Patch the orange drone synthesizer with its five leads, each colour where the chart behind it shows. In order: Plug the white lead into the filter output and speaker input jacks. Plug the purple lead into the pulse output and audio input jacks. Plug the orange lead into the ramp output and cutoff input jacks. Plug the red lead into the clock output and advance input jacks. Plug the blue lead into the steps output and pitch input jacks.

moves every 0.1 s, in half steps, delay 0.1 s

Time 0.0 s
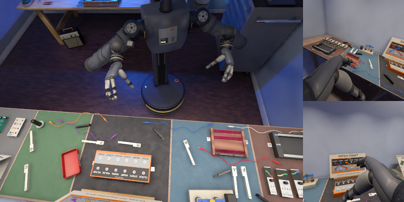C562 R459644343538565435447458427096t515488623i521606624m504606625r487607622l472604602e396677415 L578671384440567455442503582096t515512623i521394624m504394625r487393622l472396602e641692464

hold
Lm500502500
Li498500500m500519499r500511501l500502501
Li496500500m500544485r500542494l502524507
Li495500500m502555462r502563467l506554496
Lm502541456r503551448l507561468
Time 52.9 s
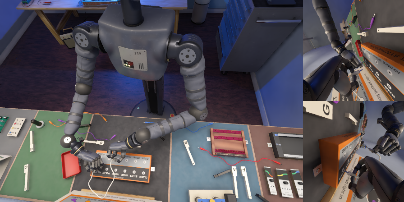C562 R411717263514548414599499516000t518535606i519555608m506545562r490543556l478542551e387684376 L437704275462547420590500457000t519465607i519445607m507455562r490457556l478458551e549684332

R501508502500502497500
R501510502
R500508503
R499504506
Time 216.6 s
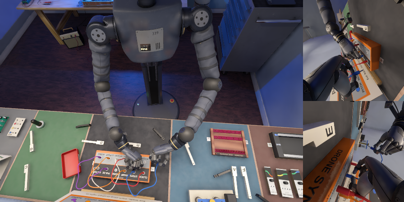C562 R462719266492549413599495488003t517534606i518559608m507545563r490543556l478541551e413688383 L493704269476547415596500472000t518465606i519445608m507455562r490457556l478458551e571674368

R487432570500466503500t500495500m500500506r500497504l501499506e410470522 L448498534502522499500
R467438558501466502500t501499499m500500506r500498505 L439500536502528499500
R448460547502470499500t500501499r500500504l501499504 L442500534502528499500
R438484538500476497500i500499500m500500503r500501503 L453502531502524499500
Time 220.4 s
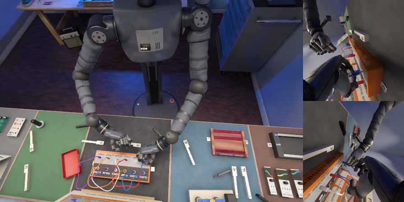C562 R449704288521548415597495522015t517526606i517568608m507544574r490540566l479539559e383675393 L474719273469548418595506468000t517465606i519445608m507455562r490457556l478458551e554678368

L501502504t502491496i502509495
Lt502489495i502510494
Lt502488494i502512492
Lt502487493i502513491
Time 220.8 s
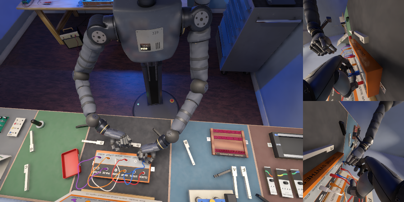C562 R449704288521548415597495522015t517526606i517568608m507544574r490540566l479539559e383675393 L475719274469549418595506468000t517465606i519445608m507455562r490457556l478458551e555679368

Lt503486493
hold
Lt503484491i503516489
L503504500t503480487i503519485
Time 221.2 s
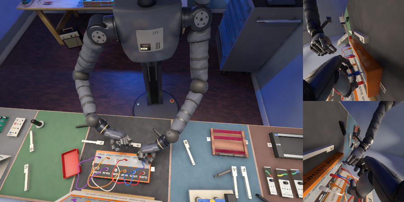C562 R449704288521548415597495522015t517526606i517568608m507544574r490540566l479539559e382675393 L475719274469549418595506468000t517465606i520445608m507455562r490457556l478458551e555679368

L503508500500500503500
L500510500t504479487i505520485
L500514500501500504500
L500514500501500507500
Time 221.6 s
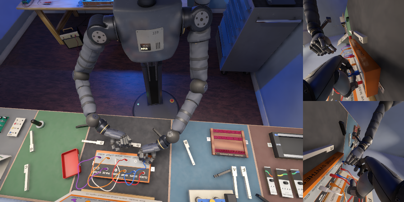C562 R449703288521548415597496522015t517526606i517568608m507544574r490540566l479539559e382675393 L475720274469548418595507468000t517464606i519445608m507455562r490457556l478458551e554679369

L501516502501500507500
L503520503501500504500
L501520502503500503500
L502518499503500503500
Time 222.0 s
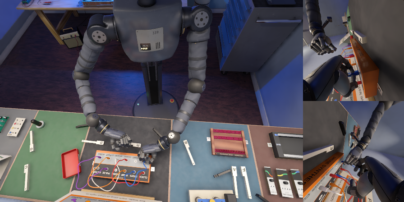C562 R449703288521548415597496522015t517526606i517568608m507544574r490540566l479539559e383675393 L475722274466546418594512468000t516464606i519444609m507455562r490457556l478458551e551680370

L503518500
L503520500501500502500
hold
L503520500
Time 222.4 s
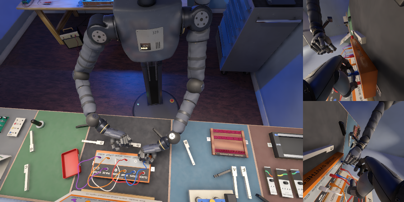C562 R449703289521548415597496522015t517526606i517568608m507544574r490540566l479539559e383675393 L475722274465546418594514468000t516464606i518444609m507455562r490457556l478458551e550681370

hold
hold
L500510500501500492500
L497500500500500484500
L497498500500500487500
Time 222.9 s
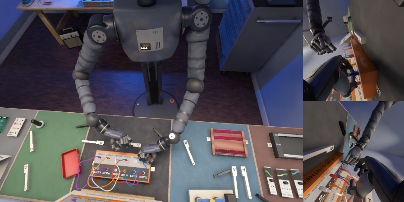C562 R449703289521548415597496522015t517526606i517568608m507544574r490540566l479539559e383676393 L475722274466547418594512468000t516464606i518444609m507455562r490457556l478458551e551680370

L498496501
hold
Lt504483490i504517487
Lt503487493i503514490m500499499r499499499l500499499
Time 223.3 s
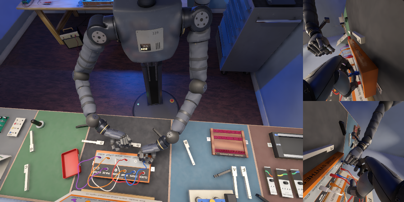C562 R449704288521548415597495522015t517526606i517568608m507544574r490540566l479539559e382676393 L475722274469548418595506468000t517464606i519445609m507455562r490457556l478458551e553679369

Lt503489495i503512492
Lt503487493i503514490
R501494502503500500500 L500500500t503489494i503512492
R504484505504502499500 L500504500t503486493i503513491m500501501r500500501
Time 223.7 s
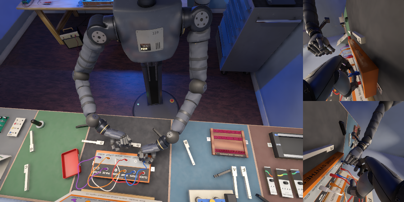C562 R449703288521549415597495522015t517526606i517568608m507544574r490540566l479539559e382675393 L475722274469548418594506468000t518465607i519445608m507454561r490456555l478457550e553679369

R506474508507506499500 Lt502493497i502507496r500500501
R506470511511508501500 Lt500500501i500501500m500499500r500500499
R505466509513508500500 Lt500502500i500499500m500499499r500500499
R506468508514506499500 Lt500503500i499497500
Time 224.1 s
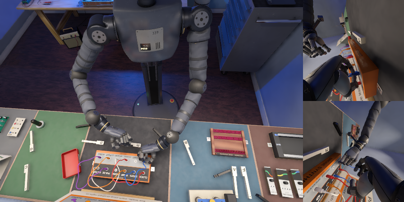C562 R450698290518554418598494517015t517526606i517568608m507544574r490540566l479539559e380673392 L475722274469548418594507468001t518465607i519445609m507454562r490456555l478457550e553679369

R508470507514506499500 L506494508t501501500i500499500
R506472508513508500500 L514478527t500502500i499498500m500500501r500500501l500500501
R506470508513508500500 L528462547503498500500t499509500i498489499m500501505r500500503l501502503
R508470509513508500500 L542448561508492501500t499507499m500502507r500501503l501503504
